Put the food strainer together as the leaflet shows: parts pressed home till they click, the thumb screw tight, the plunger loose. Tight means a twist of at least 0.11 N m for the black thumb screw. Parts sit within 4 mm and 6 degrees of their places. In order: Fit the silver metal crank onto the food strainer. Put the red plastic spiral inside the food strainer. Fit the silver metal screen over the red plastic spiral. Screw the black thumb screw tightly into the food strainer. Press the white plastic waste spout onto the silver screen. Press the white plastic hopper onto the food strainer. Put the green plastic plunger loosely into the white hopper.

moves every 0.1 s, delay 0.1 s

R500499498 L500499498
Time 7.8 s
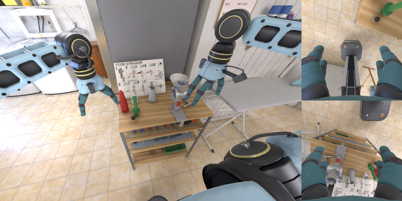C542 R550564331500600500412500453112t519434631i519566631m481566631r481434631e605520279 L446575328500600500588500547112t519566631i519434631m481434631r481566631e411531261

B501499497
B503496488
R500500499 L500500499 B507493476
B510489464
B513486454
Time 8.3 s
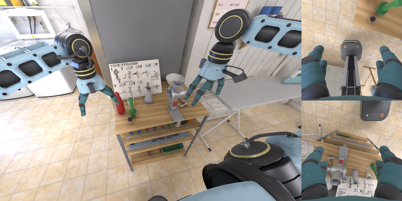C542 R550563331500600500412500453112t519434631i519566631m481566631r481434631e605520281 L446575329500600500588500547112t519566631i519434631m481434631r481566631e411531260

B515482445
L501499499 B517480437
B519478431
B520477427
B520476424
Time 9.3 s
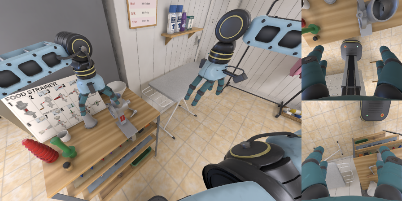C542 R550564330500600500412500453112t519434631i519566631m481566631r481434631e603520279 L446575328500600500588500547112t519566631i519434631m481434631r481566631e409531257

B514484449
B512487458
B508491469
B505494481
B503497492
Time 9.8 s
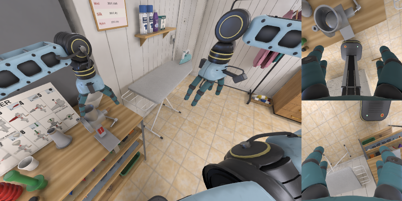C542 R549564330500600500412500453112t519434631i519566631m481566631r481434631e604520278 L446575328500600499588500547112t519566631i519434631m481434631r481566631e410531259

B503499493
B506500485
B511500472
B516499461
B520498451
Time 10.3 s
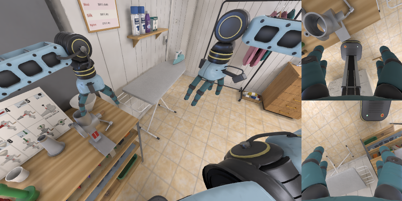C542 R550563331500600500412500453112t519434631i519566631m481566631r481434631e605520281 L446575329500600500588500547112t519566631i519434631m481434631r481566631e411531260

B523497442
B526497435
B528497430
B530497426
B531496423
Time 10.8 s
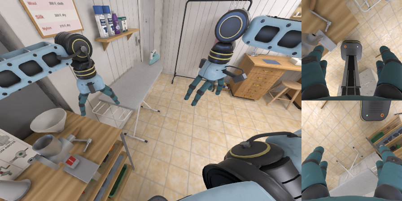C542 R550564331500600500412500453112t519434631i519566631m481566631r481434631e604520281 L446575329500600500588500547112t519566631i519434631m481434631r481566631e411531257

B531496423
B530496425
B528497428
B526497433
B524497440
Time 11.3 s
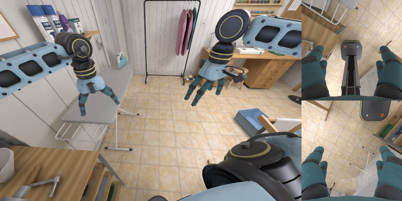C542 R550564330500600500412500453112t519434631i519566631m481566631r481434631e604520280 L446575328500600500588500547112t519566631i519434631m481434631r481566631e411531257

B521498448
B517499457
B513499468
B509499479
B504500490
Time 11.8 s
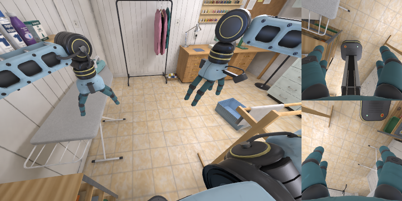C542 R550564330500600500412500453112t519434631i519566631m481566631r481434631e605520279 L446575328500600500588500547112t519566631i519434631m481434631r481566631e411531259

hold
hold
hold
hold
hold
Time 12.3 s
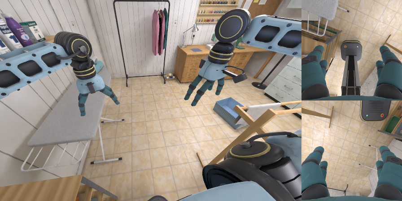C542 R550563331500600500412500453112t519434631i519566631m481566631r481434631e605520279 L446575329500600500588500547112t519566631i519434631m481434631r481566631e411531261

L497501495500503500500t500490500i500510500m500510500r500490500
L493503488500507500500t500488500i500512500m500512500r500488500
L485505478500514500500t500489500i500512500m500512500r500488500
L477508468500521500500t500489500i500511500m500511500r500489500
L466510458500527500500t500489500i500511500m500511500r500489500
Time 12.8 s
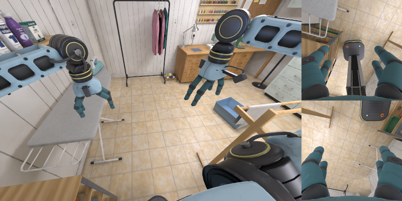C542 R550564330500600500412500453112t519434631i519566631m481566631r481434631e605520279 L443576324500600500593500538093t519554631i519445631m481445631r481555631e407531259

L457511452500532500500t500489500i500511500m500511500r500489500
L449510450499534500500t500489500i500511500m500511500r500489500
L444509452499536500500t500489500i500511500m500511500r500489500
L440508457499536500500t500489500i500511500m500511500r500489500
L437508461499537500500t500488500i500511500m500511500r500489500
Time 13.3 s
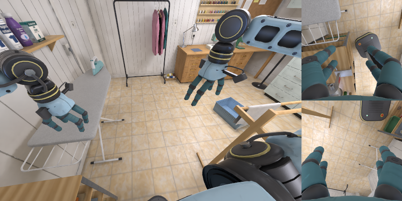C542 R550564331500600500412500453112t519434631i519566631m481566631r481434631e605520279 L424580306500600501600500492061t519538631i519460632m481460632r481540631e388536242

L434508465499537500500t500493500i500512500m500512500r500488500e476514450
L433508466499537500500t500495500i500505500m500505500r500495500e481511450
L434509464499536500500t500497500i500506500m500506500r500494500
L437511460499535501500t500491498i500512497m500512497r500489497
L442513453499534501500t500498499i500502499m500502499r500498499
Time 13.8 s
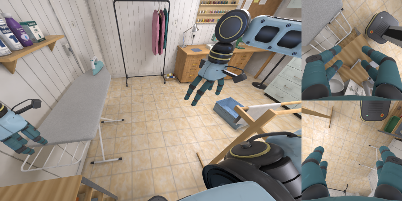C542 R550564331500600500412500453112t519434631i519566631m481566631r481434631e606520279 L397584291501600501582500442040t519528631i519472632m481472632r481528632e378542220

L449515446500531501500i500501500m500501500r500499500
L458517438500527501500t500503501i500497501m500497501r500503501
L468519432499523501500
L479520428499518500500i500499500m500499500
L487519428499514500500
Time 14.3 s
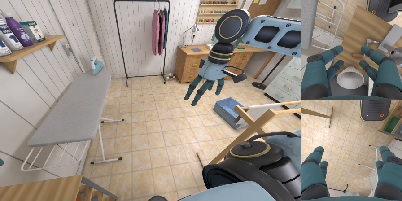C542 R550564331500600500412500453112t519434631i519566631m481566631r481434631e606520280 L378591268500600501551501414036t519526631i519474631m481474631r481526631e377549195

L494518434499509500500
L499517443499506500500
L502514459
L502511473
L502506486
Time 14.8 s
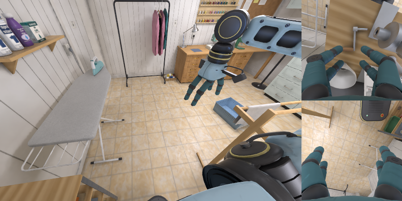C542 R550564331500600500412500453112t519434631i519566631m481566631r481434631e605520280 L376598244500600501541501409036t519526631i519474631m481474631r481526631e386554170

hold
hold
hold
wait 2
L501500498e501503500
L501499498e501504499
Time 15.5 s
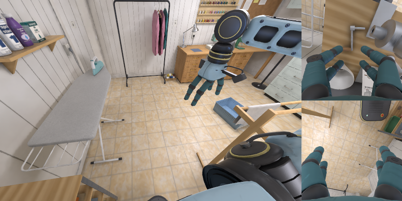C542 R550564331500600500412500453112t519434631i519566631m481566631r481434631e605520280 L376600242500600500541500409036t519526631i519474631m481474631r481526631e388555167

L501499498
hold
hold
hold
L499505499
L498513501
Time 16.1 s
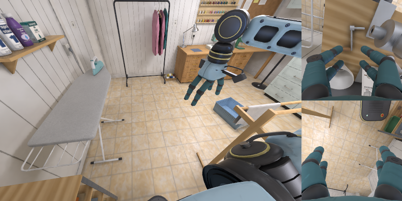C542 R550563331500600500412500453112t519434631i519566631m481566631r481434631e605520280 L376599241500600500541500409036t519526631i519474631m481474631r481526631e388556167

L493525505
L487536510
L483546514
L482551514
L488549507
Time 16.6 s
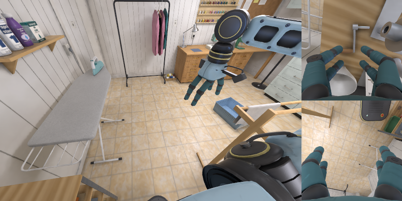C542 R550563331500600500412500453112t519434631i519566631m481566631r481434631e605520280 L372611245501600500541499409036t519526631i519474631m481474631r481526631e386555170

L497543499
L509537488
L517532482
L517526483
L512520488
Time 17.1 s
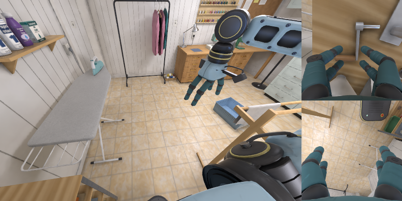C542 R550563331500600500412500453112t519434631i519566631m481566631r481434631e606520280 L372629244500600500541500409036t519526631i519474631m481474631r481526631e385555171

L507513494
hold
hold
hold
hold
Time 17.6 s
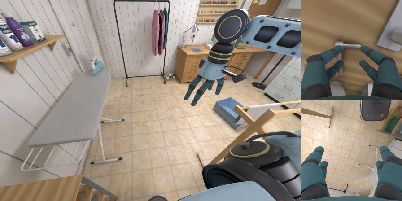C542 R550564331500600500412500453112t519434631i519566631m481566631r481434631e605520280 L375635241500600500541500409036t519526631i519474631m481474631r481526631e386555169

L500497499500496500500
L499495500500490500500
L496491501500480500500
L492487503500469500500
L486483505500458500500e499502503
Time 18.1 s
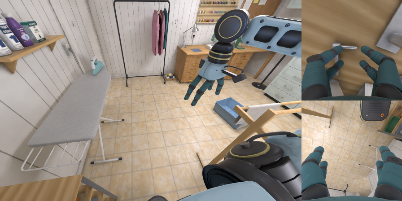C542 R550563331500600500412500453112t519434631i519566631m481566631r481434631e605520280 L374633241500600500551500414036t519526631i519474631m481474631r481526631e386555169

L482479508500450500500e498503507
L479476510500445500500
L478475510500443501500
L479476510500443501500
L482477509500442500500
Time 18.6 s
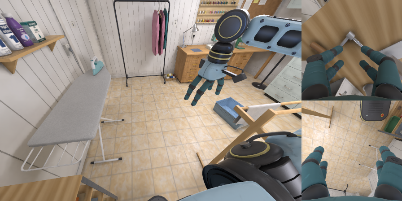C542 R550563331500600500412500453112t519434631i519566631m481566631r481434631e605520280 L367625245500600500595500467036t519526631i519474631m481474631r481526631e385556172

L486478508500442500500
L491480507500442500500
L496484504500442501500
L500487502500442501500
L502491501500442501500
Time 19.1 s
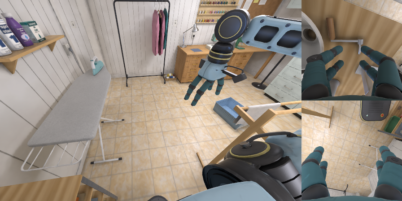C542 R550563331500600500412500453112t519434631i519566631m481566631r481434631e606520280 L361616248500600500587500549036t519526631i519474631m481474631r481526631e383555175

L503495500500442500500
L503498499500442500500
L502499498500442500500
L501499498500442500500
L499499499500441500500
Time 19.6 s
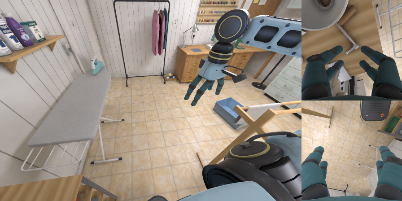C542 R550563331500600500412500453112t519434631i519566631m481566631r481434631e605520280 L361614248500600500520500598036t519526631i519474631m481474631r481526631e383554175

L498500499500441500500
L497500500500442500500
L497499500500442500500
L497499500500442500500
L496498500500442500500
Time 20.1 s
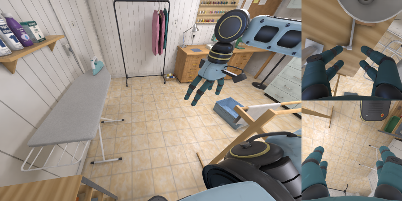C542 R550563331500600500412500453112t519434631i519566631m481566631r481434631e605520280 L360614248500600500439500579036t519526631i519474631m481474631r481526631e383554175

L496498500500442500500
L496498500500441500500
L496498500500441500500
L496497501500441500500
L497497500500442500500
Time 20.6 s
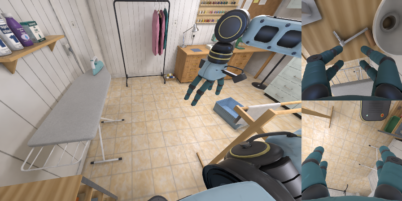C542 R550563331500600500412500453112t519434631i519566631m481566631r481434631e605520280 L358613249500600500400500506036t519526631i519474631m481474631r481526631e382554176

L497497500500442500500
L497497500500444500500
L498497500500450500500
L499497500500458500500
L499498500500467500500
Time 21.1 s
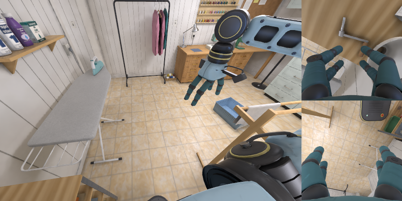C542 R550563331500600500412500453112t519434631i519566631m481566631r481434631e605520280 L357612249500600500428500431036t519526631i519474631m481474631r481526631e382554177

L499498500500475500500
L500499500500484500500
hold
hold
hold
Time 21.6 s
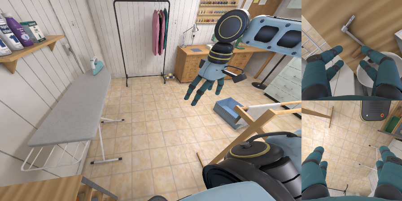C542 R550563331500600500412500453112t519434631i519566631m481566631r481434631e606520280 L356612249500600500456500410036t519526631i519474631m481474631r481526631e382554177

hold
L501499499
R501496499e500496500 L501496499e500496500
R501490499e500490500 L501489499e500490500
R501482499e500482500 L501481499e500482501
R501475499e500476500 L501474499e500477501
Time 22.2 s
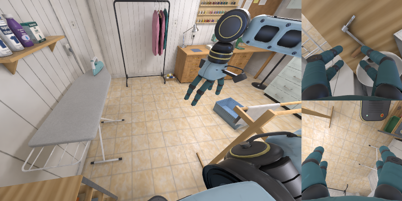C542 R550563331500600500412500453112t519434631i519566631m481566631r481434631e606521280 L356612249500600500456500410036t519526631i519474631m481474631r481526631e382554177

R501468499e499472501 L501468499e500474501
R501467499e499471501 L500467499e500472501
R501468499e499471501 L500468499e500472501
R501471499e500472500 L501471500e500472501
R501473499e500473500 L501472500e500472501
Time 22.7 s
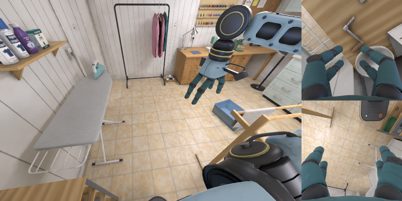C542 R550562331500600500412500453112t519434631i519566631m481566631r481434631e605521280 L356610249500600500456500410036t519526631i519474631m481474631r481526631e382555177

R501474499e500473500 L501474500e500473501
R501473499e500473500 L501473499e500473500
R501473499e500473500 L501473499e500473500
R501473499e500473501 L501472499e500473500
R501473499e500473501 L501472499e500473500
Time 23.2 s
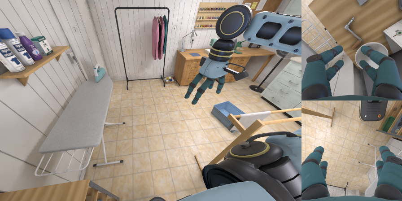C542 R550562331500600500412500453112t519434631i519566631m481566631r481434631e605521280 L356610249500600500456500410036t519526631i519474631m481474631r481526631e382555177

R501475499e500473500 L501475499e500473501
R501480499e501475500 L501480499e500474501
hold
hold
hold
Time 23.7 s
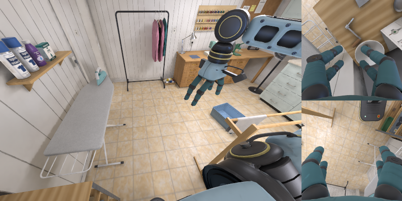C542 R550564331500600500412500453112t519434631i519566631m481566631r481434631e605521280 L356612249500600500456500410036t519526631i519474631m481474631r481526631e382554177

hold
B500499502
B502497508
B506493518
B510488529
L501499502 B513484539
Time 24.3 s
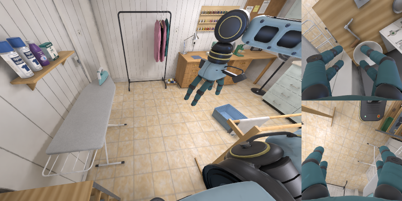C542 R550563331500600500412500453112t519434631i519566631m481566631r481434631e606520281 L356612250500600500456500410036t519526631i519474631m481474631r481526631e382554178

B516480548
B518477556
B521474563
B523472569
B525471574
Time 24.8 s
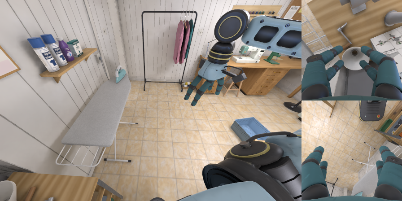C542 R550564331500600500412500453112t519434631i519566631m481566631r481434631e605520280 L356612250500600500456500410036t519526631i519474631m481474631r481526631e381554177

B526470577
B526469578
B526469578
B526470577
B525471574
